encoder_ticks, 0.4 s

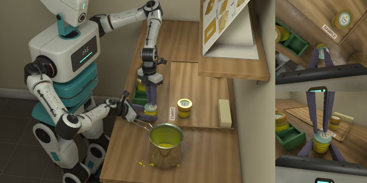R joints 76 30 -112 116 0 -35 -98, 452 81 21, 50 71 -50, 82 -58 -1, 67. L joints 112 29 -114 107 100 -69 -37, 449 98 90, 11 -4 -99, 93 -34 11, 21. Torso joints 368. Base. Camera 1087 -1220 1290, -38 69 -61, 88 47 -1
2918,2393,774,3368,2052,1646,931,67,3321,2378,755,3266,3184,1263,1631,21,368,0,0,2048

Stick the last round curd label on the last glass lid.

2916,2392,774,3366,2051,1647,931,54,3292,2324,758,3149,3279,1190,1544,21,369,0,0,2048
